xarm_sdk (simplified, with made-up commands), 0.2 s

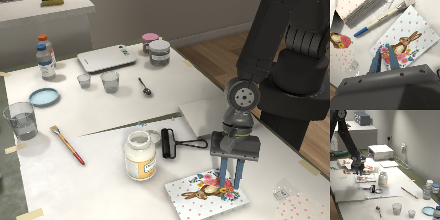R 462 -150 51, 39 4 -92, 13 -99 0, 23. Camera 988 -148 667, -75 -24 -61, -30 95 0
arm.set_servo_cartesian([462.1, -149.6, 51.2, 179.7, -23.0, 7.3])
arm.set_gripper_position(179)

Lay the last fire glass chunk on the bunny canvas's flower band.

arm.set_servo_cartesian([446.2, -152.0, 98.5, 179.7, -23.0, 7.3])
arm.set_gripper_position(388)
